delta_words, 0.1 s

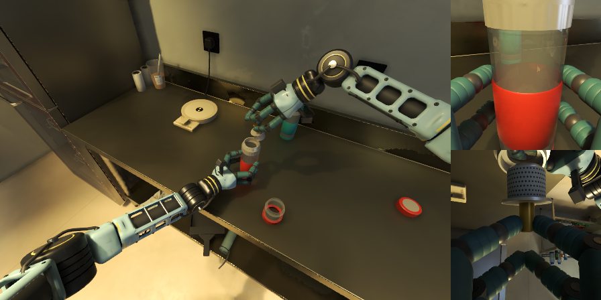R 78 342 441, -71 70 11, -15 0 -99, 5, tips 19 -9 129, 19 12 130, -19 3 131, -19 -6 130. L 75 516 441, 78 0 63, 63 0 -78, 50, tips 19 34 131, 19 -32 131, -19 -32 131, -19 34 131. Base. Camera 588, 0 72 69, 100 0 0

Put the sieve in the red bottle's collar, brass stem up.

R left 12 down 9 away 8 tipaway 1 cw 4 tipleft 3 close 5t500524486i500463473m500463467r500535471 L down 2 tipaway 0 close 15t500471493i502543480m502544479r502455479 B500500500
